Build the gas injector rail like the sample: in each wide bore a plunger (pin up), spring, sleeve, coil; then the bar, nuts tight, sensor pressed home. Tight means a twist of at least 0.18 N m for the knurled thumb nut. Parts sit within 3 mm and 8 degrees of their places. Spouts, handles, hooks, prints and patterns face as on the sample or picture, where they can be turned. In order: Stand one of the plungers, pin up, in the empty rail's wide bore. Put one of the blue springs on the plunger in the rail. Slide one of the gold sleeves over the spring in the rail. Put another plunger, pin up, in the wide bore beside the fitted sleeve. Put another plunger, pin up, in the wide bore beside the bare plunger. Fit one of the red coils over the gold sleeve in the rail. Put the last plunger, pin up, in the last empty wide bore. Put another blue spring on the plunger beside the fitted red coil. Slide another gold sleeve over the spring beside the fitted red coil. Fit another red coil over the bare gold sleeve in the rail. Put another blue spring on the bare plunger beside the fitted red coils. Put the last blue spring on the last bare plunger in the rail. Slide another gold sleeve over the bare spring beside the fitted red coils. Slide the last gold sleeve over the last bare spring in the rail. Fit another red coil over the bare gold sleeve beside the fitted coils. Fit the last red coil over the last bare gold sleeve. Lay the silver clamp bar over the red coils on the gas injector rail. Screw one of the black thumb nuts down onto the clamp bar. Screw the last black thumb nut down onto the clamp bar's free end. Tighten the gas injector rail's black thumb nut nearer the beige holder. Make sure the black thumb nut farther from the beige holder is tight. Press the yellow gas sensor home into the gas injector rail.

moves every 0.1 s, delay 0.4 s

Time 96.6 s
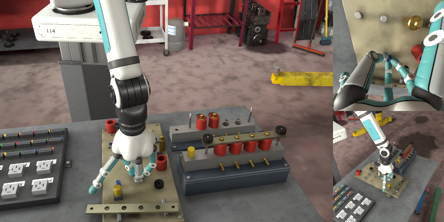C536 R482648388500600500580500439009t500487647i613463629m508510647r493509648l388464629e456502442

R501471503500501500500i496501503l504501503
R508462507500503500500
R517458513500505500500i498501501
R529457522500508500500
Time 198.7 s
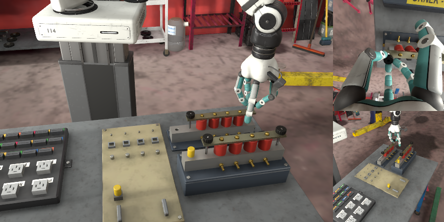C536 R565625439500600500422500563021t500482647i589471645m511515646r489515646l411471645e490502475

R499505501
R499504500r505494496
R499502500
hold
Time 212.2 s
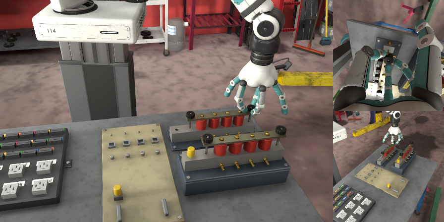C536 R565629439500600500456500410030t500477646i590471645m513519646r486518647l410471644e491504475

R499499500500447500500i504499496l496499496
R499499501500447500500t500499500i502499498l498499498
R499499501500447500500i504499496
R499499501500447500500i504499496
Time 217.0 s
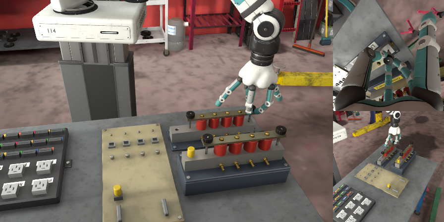C536 R565630439500600500503500400020t500482646i600467640m511514647r489515647l407470644e492505475

R499498501500553500500
R499498501500553500500
R499497501500554500500
R499497501500547500500
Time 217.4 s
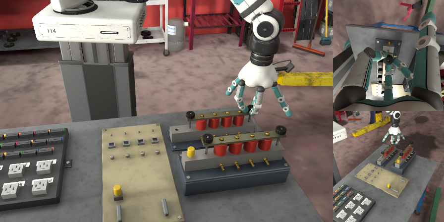C536 R565630439500600500431500428020t500482646i600467640m510514647r489515647l407470644e491504475

R499497501499527500500
hold
R499498501500501499500t500510495m494492495r504490495
hold
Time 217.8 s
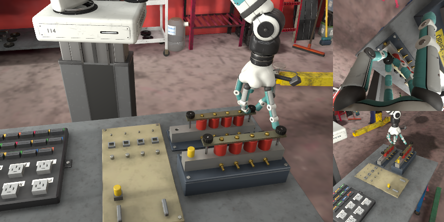C536 R565630439500600500401500488020t500482646i600467640m510514647r489515647l407470644e492505474

R499497501500500500500
hold
hold
R499498501500497500500t500507497m496495497r503494497
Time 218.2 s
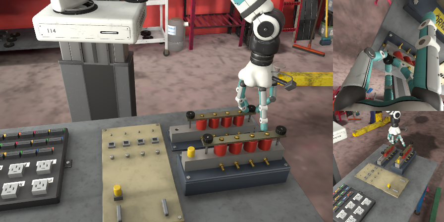C536 R565630439500600500403500522020t500482646i600467640m510514647r489514647l407470644e492505475

R500498501500491500500t500502499m499499499r501499499
R500498501500474500500t500499500m501500500r500501500
R499498501500457500500m501500500
R499499501500449500500t500499500r500500499
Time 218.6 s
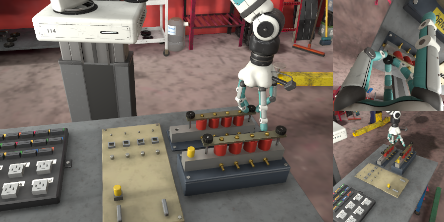C536 R565630439500600500403500522020t500481646i600467640m510514647r488514647l407470644e492505475

R499499501500447500500t500499500m501500500r500501500
R499500501500447500500t500496500m502503499r498503500
R499499501500447500500m503503499r497504500
R498499501500447500500t500498500i501500499l499500499
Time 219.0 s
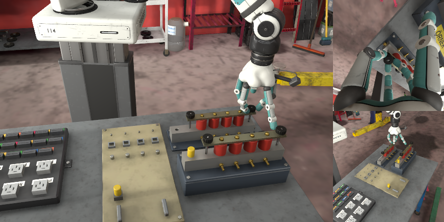C536 R565630439500600500401500486024t500480647i600467640m511516647r487516647l407470644e492505475

R498499501500447500500t500499500i506498495m502502500r499502500l490497493
R499499500500447500500i505498496l488496492
R499499500500447500500i512496490r501500500l487496491
R499499501500447500500l489497492
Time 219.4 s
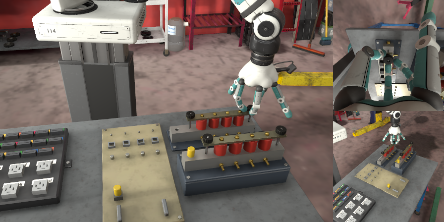C536 R565630439500600500439500420029t500477647i600467640m513518646r486518647l407470644e492505475

R499499501500447500500i508498493l493498494
R499499501500447500500i504499496l496498496
R499499501500447500500i503499498l497499497
R499499501500447500500
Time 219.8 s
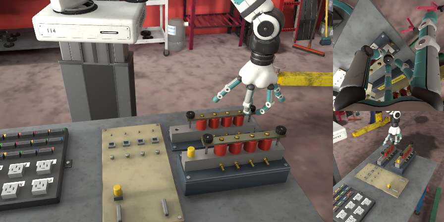C536 R565630439500600500514500401033t500476647i603466638m514520646r485520647l395466636e492504475

R499499500500447500500i504499497
R498499500500447500500i504499496l497499497
R498499501500447500500i503499497
R499498501499447500500i503499497
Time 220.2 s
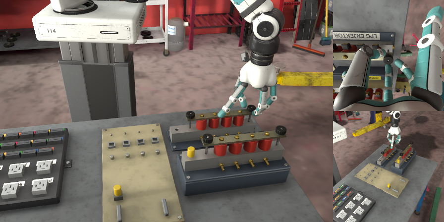C536 R565630439500600500573500432033t500476647i607465635m514520646r485519647l390464632e492504475

R499498501499447500500
R499499501500447500500
R499499501500447500500i503499497
R499499500500447500500
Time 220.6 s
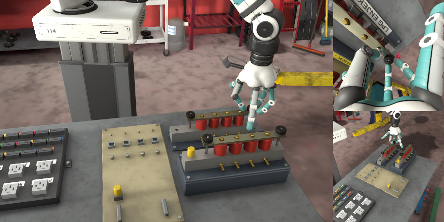C536 R565630439500600500599500514033t500476647i610464632m514520646r485519647l389464631e491504474

R499499501500447500500
R499499501499447500500t500501500i501500498r501499500l498499498
R499499501499447500500t500504500m497497500r503496500
R499499501500447500500t500505500m497496500r503496500
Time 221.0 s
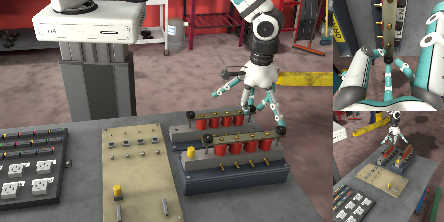C536 R565630439500600500560500580033t500476647i611464631m515520646r485519647l389464631e491504475

R499499501500447500500t500505500i503499497m497496500r504496500
R499499500500447500500t500505500m497496500r504496500
R499499501500461500500t500500499m497496500r501499500
R499499501500482500500t500502499m499498499r502498498
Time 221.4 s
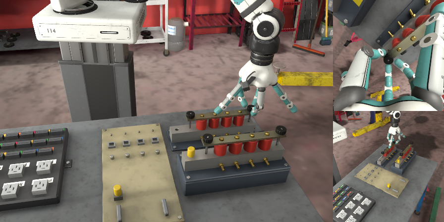C536 R565630439500600500486500599030t500477647i610465632m514519647r486518647l388464630e492504475

Rt500515492i501499499m493489493r509488492l501501501
R499499500t500526484i498500501m488482486r514481486l504501504
Rt500523485i495502504r513482487l507502506
Ri494502505l507502506
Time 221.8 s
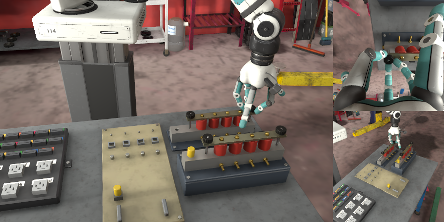C536 R565630439500600500425500566023t500481647i610465632m511516647r488515648l388463630e492505475

Ri496501503l506502505
R498498500i498501501r513483487l505502504
Ri498501501m490482488l504501503
Rt500523485i497501502m489481487r514482486l503501502
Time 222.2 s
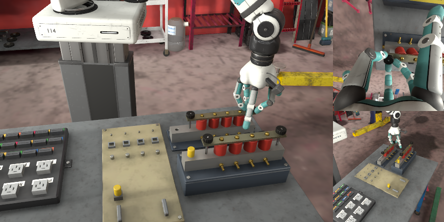C536 R565630439500600500422500563019t500483646i605466636m510515646r489514646l392465634e492505475

Rt500526482i495502503m488479485r516480484
Rt500529479m486477482r517478481
R498498500500504500500t500530478m485476481r518477480l502501501
R498498500500524500500i496501502
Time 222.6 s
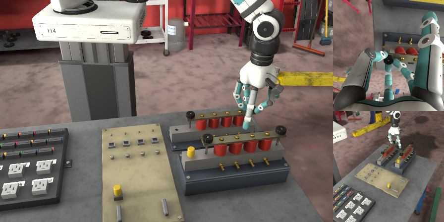C536 R565630439500600500423500563019t500483646i600467639m510515646r489514646l398467638e492505475

R498498500500543500500l503501502
R498498500500552500500i496501502l504501502
R498498500500554500500
R498498500500555500500
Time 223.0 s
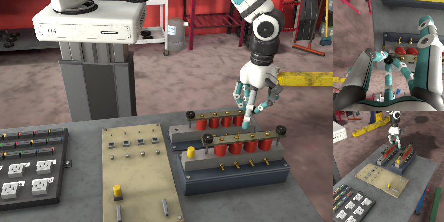C536 R565630439500600500427500568019t500483646i595469642m510515646r490514646l402468641e492505475

R498498500500555500500i498501501l503501501
R498498500500554500500
R498498500500554500500t500529478r517476480l503501501
R498498500500555500500
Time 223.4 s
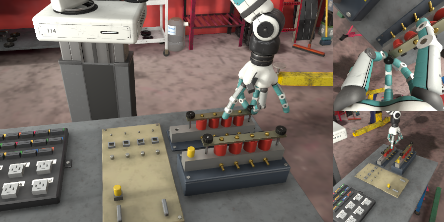C536 R565630439500600500493500600019t500483646i591470644m510515646r490514646l406469643e492505475

R498498501500555500500
R498498501500554500500
R498498501500554500500
R499498501500554500500
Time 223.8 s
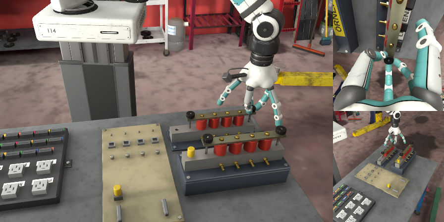C536 R565630439500600500566500575019t500483646i590471645m510515646r490514646l410470644e492505474

R499498501500554500500
R499497501500553500500
R499497501500553500500
R499498501500554500500
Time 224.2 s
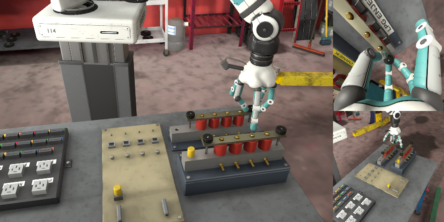C536 R565630439500600500600500505019t500484646i590471645m510515646r491514646l410471645e491504475

R499498500500554500500i499500500m484476480r515476481l501500501
R499497500500553499500
R499497500500553499500
R500497500500554500500
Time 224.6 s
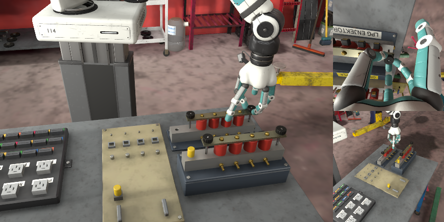C536 R565630439500600500574500432019t500483646i590471645m511515646r491514646l410471645e492505475

R500497500500554500500
R499497500500554500500
R499497500500553499500
R499497500499553499500
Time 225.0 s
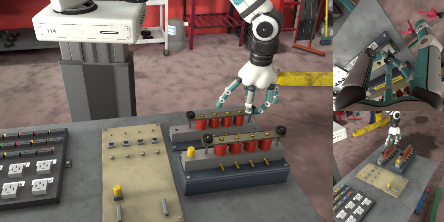C536 R564630439500600500514500401018t500483646i589471645m511514646r491514646l411471645e491504475

R499497500499554500500
R499497499500554500500
R499497499500554500500
R499497499500553500500
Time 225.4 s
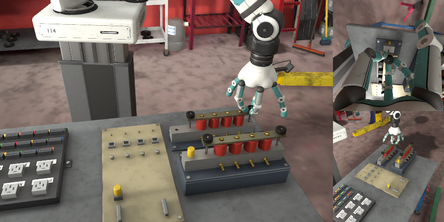C536 R565630439500600500431500427018t500483646i589471645m511514646r490514646l411471645e492505474

R499497499500538500500
hold
R498497499499503500500
hold
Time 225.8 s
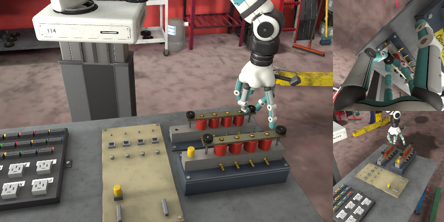C536 R565630439499600500400500498018t500483646i589471645m510514646r490514646l411471645e492505475

hold
R498497499500498500500t500527481m486478482r515479483
R498496499500497500500t500513493m493489494r507490494
R498496499500496500500t500499500m500500501r501500500
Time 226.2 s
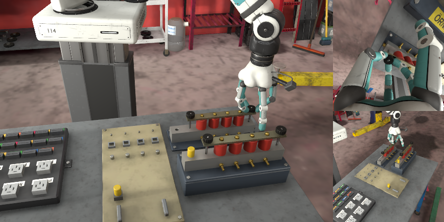C536 R565630439500600500403500522018t500483646i589471645m510515646r490513646l411471645e492505475

R498497499500492500500m501500500r500501500
R498497499500476500500t500500499m501500499
R499498500500457500500t500501499m501500499r501500499
R499499501500448500500t500500499m501502500r500501499
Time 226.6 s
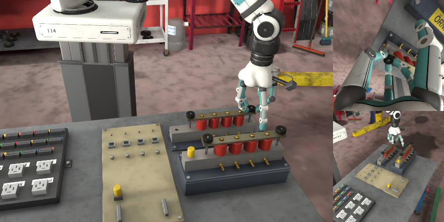C536 R565630439499600500402499521019t500483646i589471645m510515646r489514646l411471645e492505475

R499500501500447500500t500496499i504499498m503505500r497505499l496499498
R498500501500447500500t500493499i513496493m504505500r496506499l487496492
R498499501500447500500t500494500i513496492l484495490
R499499501500447500500t500498501i513496492m502502501r499502501l485495490
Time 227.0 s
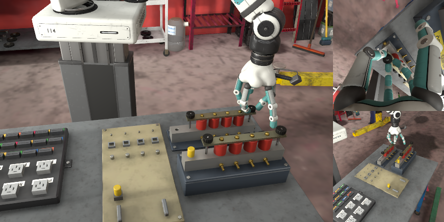C536 R565629438500600500401500486023t500480646i589471645m511515646r488516647l411471645e491504474

R499499501500447500500i511496491l489497492
R499499501500447500500i510497492l492498494
R499499500500447500500
R499499500500447500500i504499497
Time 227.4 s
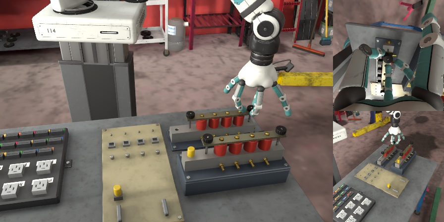C536 R564629439499600500448500415036t500473646i600468639m514520646r485521646l398467638e491504474

R499499501500447500500l498499498
R499498501500447500500
R499499501500447500500l498499498
R499499501500447500500
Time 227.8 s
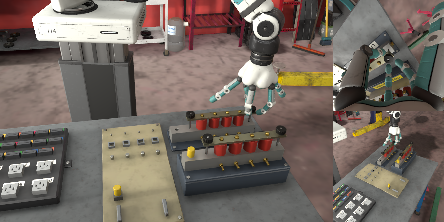C536 R565630438500600500524500403036t500474647i612464630m515521647r485521647l389464631e491504475

R499499501500447500500
R499499500500447500500
R499499500500447500500
R499499501500447500500
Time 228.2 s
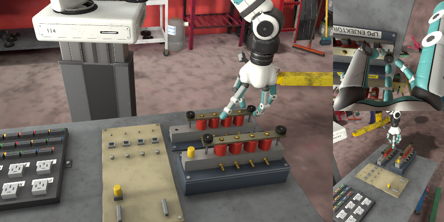C536 R565629439500600500580500440036t500474647i613464629m515521647r485521647l387463629e491504475

R499499501500447500500
R499499501499447500500
R499499501499447500500
R499498501500447500500
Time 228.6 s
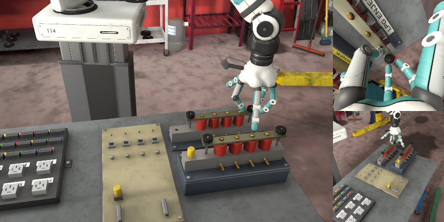C536 R565630438500600500599500514036t500474646i613464629m515521647r485521647l387463629e491504474

R499498501500447500500
R498499500500447500500t500501500m499499500r501498500
R499499501500447500500t500504500m497496500r503495500
R499499501500447500500t500505500m497495500r503495500
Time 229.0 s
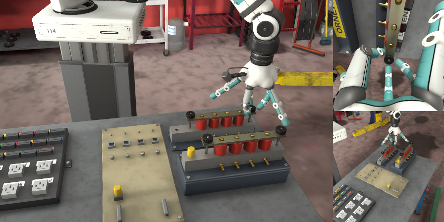C536 R565630439500600500560500580036t500474646i613464629m515521647r485521647l387463629e491504475

R499499501499447500500t500505500m497495499r504495499
R499499501499447500500t500505500m497495499r504495499
R499499501500461500500t500505500m497496500r501499499
R499499500500482500500t500503500m500501500
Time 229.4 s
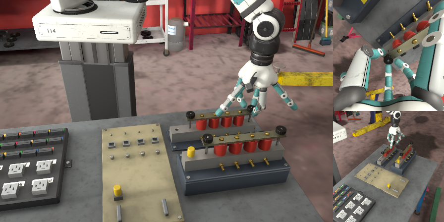C536 R565629439500600500476500597031t500477647i613464629m514519647r486518647l387463629e491504474

Rt500512493i498500501m493491494r508490494l502501502
Rt500522484i495501504m488482486r515481486l505502504
Ri494502505l507502506
Rt500521486i494502505m489483488r514481487l506502505
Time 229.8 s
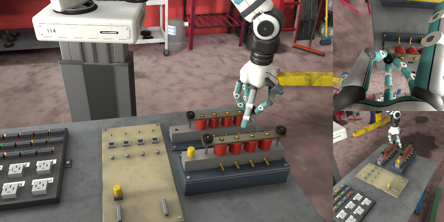C536 R565629439500600500423500564023t500481647i613464629m511515647r488516647l387463629e492504475

R499498500500505500500t500521487i494502505l506502505
R499498500500524500500i494502505l506502505
R499498500500543499500i494502504m488484489r513481487l506502504
R499498500500552499500t500524484i494502504m486482486r514479485l505502504
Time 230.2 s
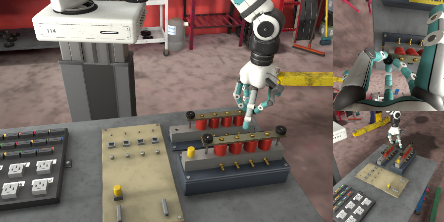C536 R565630439500600500422500563019t500483645i608465634m510514645r489515646l393465634e492505475

R499498500500554500500t500528480i494502504m483479482r515475481l503501502
R499498500500554500500t500529479i494502504m482478481r516474480l503501502
R499498500499553500500l500499500
R499498500499553500500t500528479i498501501l497499498
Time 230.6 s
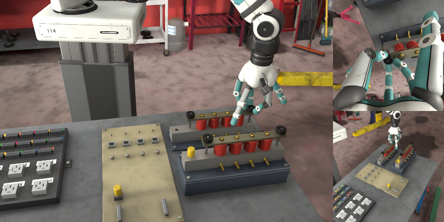C536 R565630439500600500455500589019t500483645i600468639m511514646r490515646l400468640e492505474

R499498500500554500500
R499498500500554500500
R499498499500553500500i498500500
R499497499500553500500
